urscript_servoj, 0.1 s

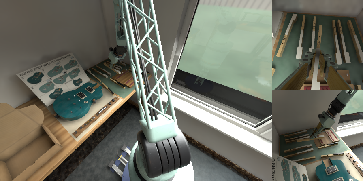R joints 38 41 112 -73 -19 46, 795 -463 965, 59 -7 -80, -11 -99 1, 11. Torso joints 146. Base. Camera 29 145 1577, 42 -56 -72, -80 -60 0
servoj([0.6599, 0.7156, 1.9530, -1.2778, -0.3240, 0.8047])
rq_move(238)
set_torso([0.146])
set_base([0.000, 0.000, 0.0000])

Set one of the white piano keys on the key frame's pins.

servoj([0.7051, 0.6841, 2.0427, -1.2490, -0.3738, 0.6981])
rq_move(255)
set_base([0.000, 0.000, -0.0001])
